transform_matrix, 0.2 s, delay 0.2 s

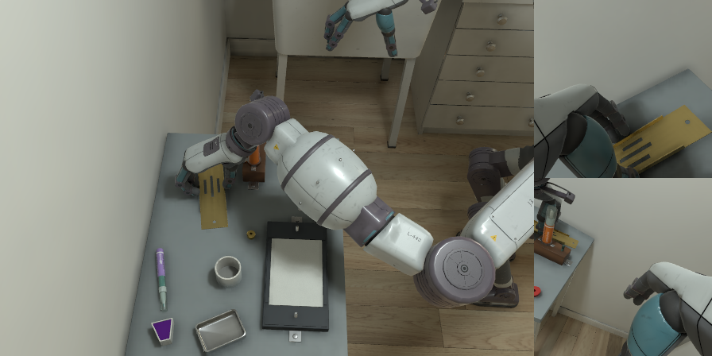R 598 65 177, 0 0 -100, 100 0 0, 119, tips 21 -14 152, 30 130 154, 6 130 155. L 877 411 27, 0 0 -100, -95 -31 0, 50, tips 21 -23 154, 34 -93 155, 9 -93 154. Base. Camera 608 1097 1054, 12 -57 -81, -98 -20 0
right matrix: 0.001 1.000 -0.001 0.598 1.000 -0.001 0.000 0.065 0.000 -0.001 -1.000 0.177; gripper: 0.119; thumb: 0.021 -0.014 0.152; index: 0.030 0.130 0.154; middle: 0.006 0.130 0.155
left matrix: 0.312 -0.950 0.001 0.877 -0.950 -0.312 -0.003 0.411 0.003 0.000 -1.000 0.027; gripper: 0.050; thumb: 0.021 -0.023 0.154; index: 0.034 -0.093 0.155; middle: 0.009 -0.093 0.154
base: 0.000 0.000 0.000

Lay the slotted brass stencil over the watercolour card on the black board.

right matrix: 0.000 1.000 0.000 0.598 1.000 0.000 0.000 0.065 0.000 0.000 -1.000 0.177
left gripper: 0.038; thumb: 0.021 -0.029 0.154; index: 0.034 -0.087 0.155; middle: 0.009 -0.087 0.154
